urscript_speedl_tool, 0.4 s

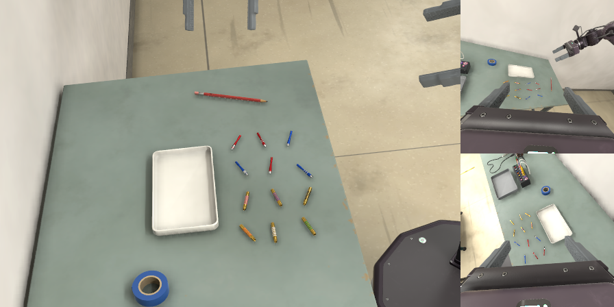R -64 657 1029, -7 79 -60, -96 12 26, 110. L 259 576 808, -84 42 33, 20 -33 92, 110. Camera 955, -5 69 72, 100 7 0

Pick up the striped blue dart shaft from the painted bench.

speedl(in_tool([-0.074, -0.092, 0.150, 0.24, -0.12, -0.49]), a=5) # right
rq_move(152) # right
speedl(in_tool([-0.039, -0.134, 0.109, 0.33, -0.04, -0.01]), a=5) # left
rq_move(159) # left
